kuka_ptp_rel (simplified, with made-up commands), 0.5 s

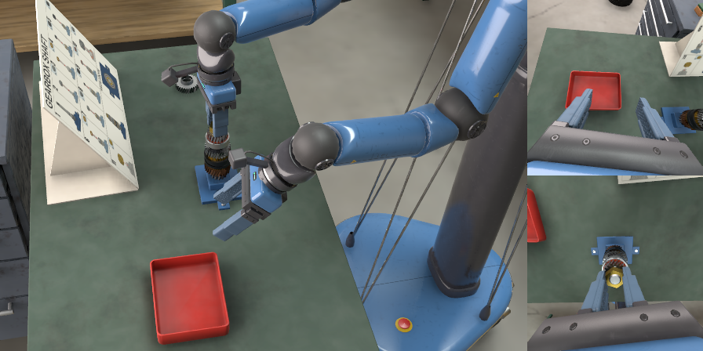R joints -29 39 60 0 -98 -160, 584 61 175, 0 0 -100, 16 -99 0, 27. L joints 17 8 99 19 -69 152, 614 309 188, 66 -11 -74, -17 -99 0, 74. Torso joints 845. Base. Camera 740 1129 1155, -16 -67 -72, -98 21 3

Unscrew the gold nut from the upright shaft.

R: PTP_REL {A1 0.02, A2 -0.12, A3 0.21, A4 0.00, A5 -0.03, A6 -2.89}
R: GRIP(41.1)
L: PTP_REL {A1 -0.01, A2 -0.05, A3 0.09, A4 -0.01, A5 -0.02, A6 0.02}
